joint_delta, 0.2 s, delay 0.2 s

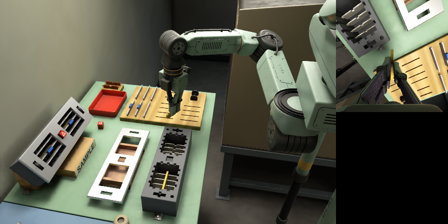R joints 84 104 -70 118 112 -100 -22, 592 -146 91, 0 0 -100, 88 -48 0, 5. Torso joints 585. Base. Camera 428 666 706, 18 -78 -61, -98 -21 -2

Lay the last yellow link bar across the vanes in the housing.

R449494524550521499431495 B500500500
